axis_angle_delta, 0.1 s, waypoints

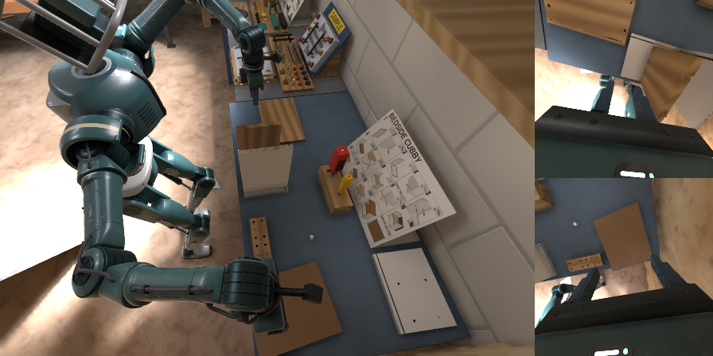R 425 -621 1146, 25 -1 -97, -1 -100 1, 90. L 469 37 1112, -1 0 -100, 3 -100 0, 34. Base. Camera 388 -677 1712, 10 52 -85, 99 -17 1

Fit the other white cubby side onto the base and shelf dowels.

right position: 0.1 -0.1 -0.2; rotation: -0.08 -0.24 0.97 0.4
left position: 0.1 -0.2 0.0; rotation: -0.81 0.17 -0.57 0.6
base: 2.5 -2.8 2.3
